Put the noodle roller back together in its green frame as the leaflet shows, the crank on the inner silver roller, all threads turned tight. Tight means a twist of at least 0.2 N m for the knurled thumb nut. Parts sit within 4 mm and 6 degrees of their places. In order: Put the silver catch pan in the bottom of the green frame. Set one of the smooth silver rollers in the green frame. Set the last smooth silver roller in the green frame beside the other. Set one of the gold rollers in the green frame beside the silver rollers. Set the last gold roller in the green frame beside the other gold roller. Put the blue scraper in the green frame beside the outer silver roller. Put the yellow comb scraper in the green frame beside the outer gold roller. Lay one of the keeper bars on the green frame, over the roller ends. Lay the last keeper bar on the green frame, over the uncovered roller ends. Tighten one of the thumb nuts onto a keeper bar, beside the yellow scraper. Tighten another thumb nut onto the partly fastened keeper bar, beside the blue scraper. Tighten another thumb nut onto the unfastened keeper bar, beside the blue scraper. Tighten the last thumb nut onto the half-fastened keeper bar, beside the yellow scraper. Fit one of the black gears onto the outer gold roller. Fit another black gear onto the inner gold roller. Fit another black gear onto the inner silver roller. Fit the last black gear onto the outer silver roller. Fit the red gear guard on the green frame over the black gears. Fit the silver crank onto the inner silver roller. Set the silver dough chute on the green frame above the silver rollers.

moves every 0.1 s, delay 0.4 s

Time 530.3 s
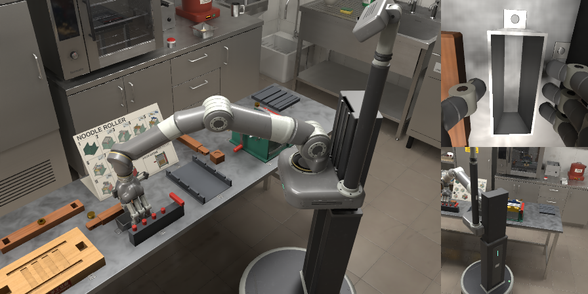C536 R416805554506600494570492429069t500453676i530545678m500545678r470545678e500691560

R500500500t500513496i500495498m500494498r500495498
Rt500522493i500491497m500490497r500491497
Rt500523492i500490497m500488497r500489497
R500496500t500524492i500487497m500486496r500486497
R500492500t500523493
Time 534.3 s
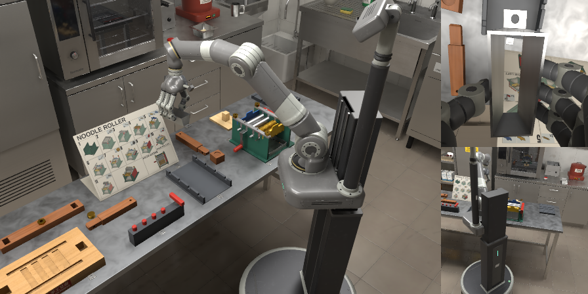C536 R455744654494599487431486429046t500464675i530534678m500534678r470534678e526656592

R545493532500523499500e510493503
R546495530501523499500e510493503
R547497527501524499500
R548498525501524499500
R550501523501524498500
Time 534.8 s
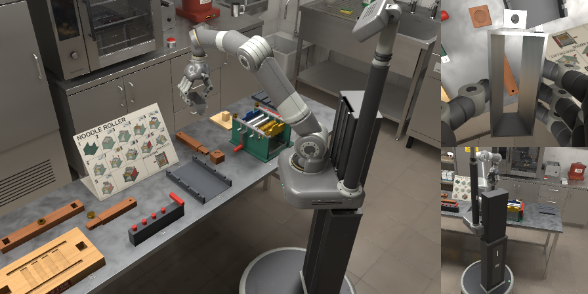C536 R480738675490599490405488470046t500464675i530534678m500534678r470534678e534651597

R551504520501524498500
R551506518501523498500e506497500
R551508515501523499500e503499500
R550513512502523498500
R549517510502523498500
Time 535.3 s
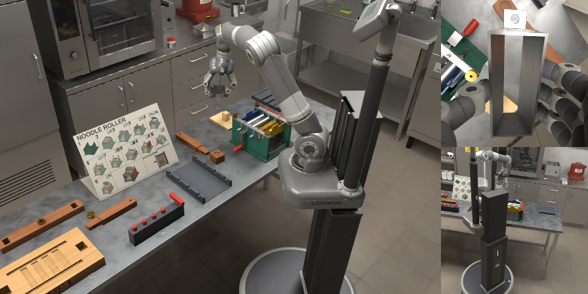C536 R504739688489599496401490511046t500464675i530534678m500534678r470534678e539648598

R547522507502522498500
R543526505501520498500
R535528503501516498500e491507508
R527528502502512499500e489509508
R517524501501508499500e492508507
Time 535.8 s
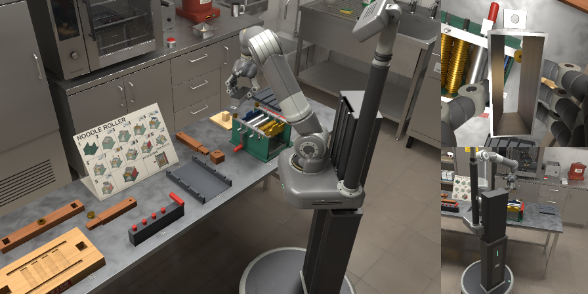C536 R532746695491600503415491552046t500464675i530534678m500534678r470534678e541647599

R510518500501504499500e495506506
R504509500
hold
R500499500500500500500
R500499500
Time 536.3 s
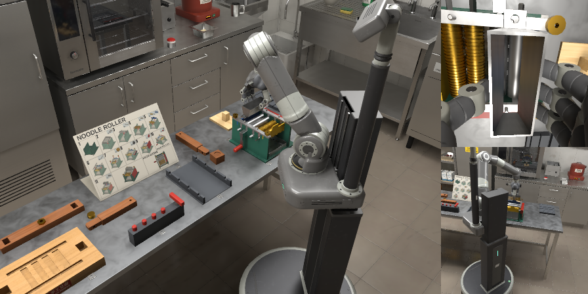C536 R547761697494600506431491571046t500464675i530534678m500534678r470534678e538650603

hold
R500501499
R501503499
R501504500500501500500
R501504500
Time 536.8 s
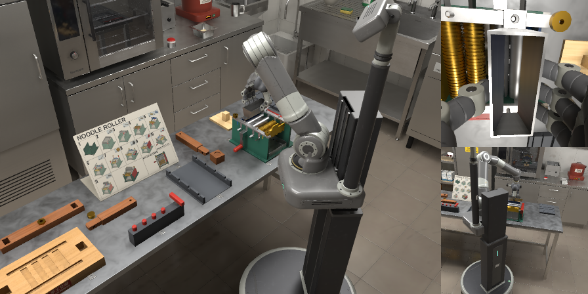C536 R547762697494600507431491572046t500464675i530534678m500534678r470534678e537651604

R501504499
R500504499
R500504500
R500505500
R500505500
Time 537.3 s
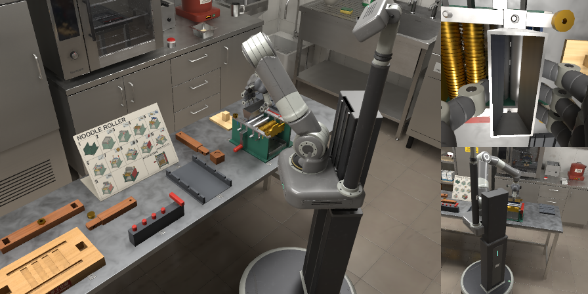C536 R548764697494600507431491572046t500464675i530534678m500534678r470534678e537652604

R500504500
R500503500
R500503500
hold
hold
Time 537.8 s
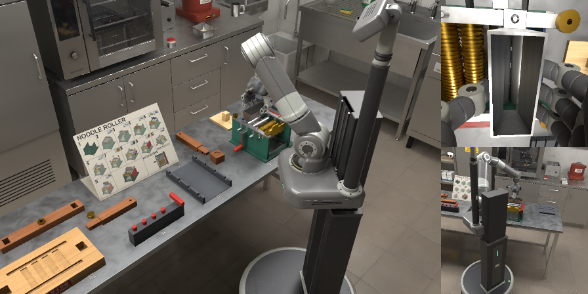C536 R548767697494600507431491572046t500464675i530534678m500534678r470534678e536653606

R500499500
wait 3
R500500500t500514496i500492498m500491498r500492498
Rt500502500i500499500m500498500r500499500
Rt500499500i500501500m500501500r500501500
Rt500498500i500503500m500503500r500503500
Rt500497500i500504500m500504500r500504500
Rt500494500i500506500m500507500r500506500
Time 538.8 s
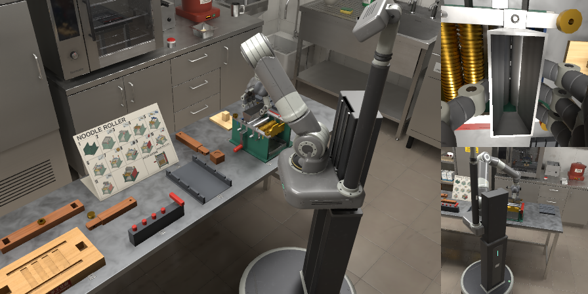C536 R548768697494600507431491572047t500464675i530534678m500534678r470534678e536653606

Rt500490500i500509500m500509500r500509500
Rt500492500r500507500
hold
hold
R500498500
R500493500
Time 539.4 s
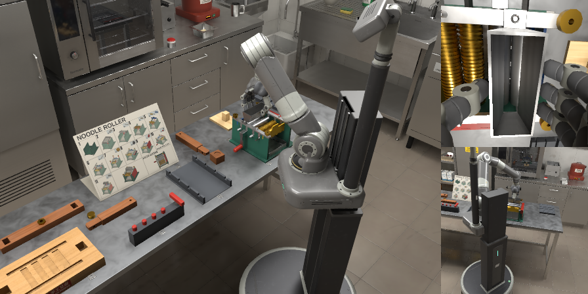C536 R548768697494600507431491572064t500456675i530542678m500543678r470543678e536653606

R501486499
R502479498
R503473496
R505467494
R508463491e515485482
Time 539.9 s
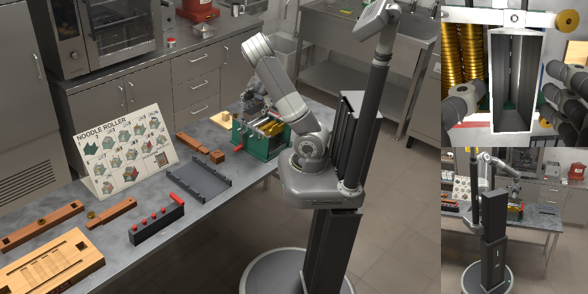C536 R548765697494600507431491572069t500453675i530545678m500545678r470545678e537652605

R511461489e518485480
R511462488e520485480
R510467489e519487483
R508476492e514491488
R504488496
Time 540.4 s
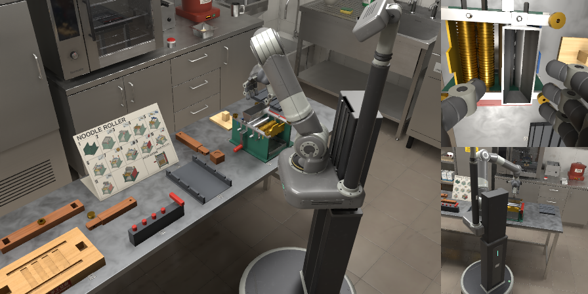C536 R551749693494600507431491572069t500453675i530545678m500545678r470545678e543645598

hold
hold
hold
R500500500
hold
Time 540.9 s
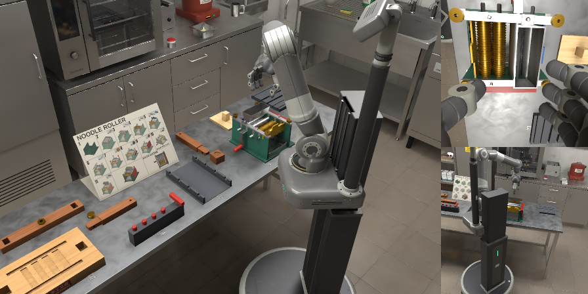C536 R555736689494600507431491572069t500453675i530545678m500545678r470545678e552639590

hold
hold
hold
hold
hold
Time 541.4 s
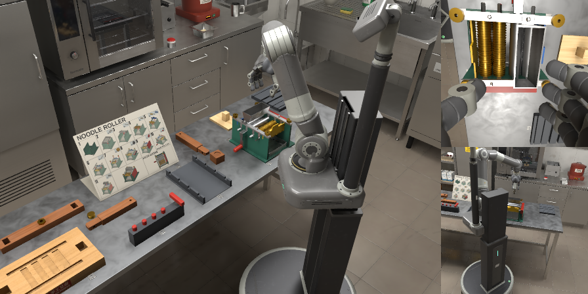C536 R555736689494600507431491572069t500453675i530545678m500545678r470545678e552640590

hold
hold
hold
hold
hold
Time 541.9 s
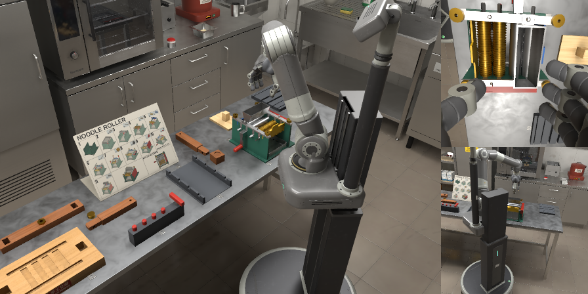C536 R555736689494600507431491572069t500453675i530545678m500545678r470545678e552640590

done
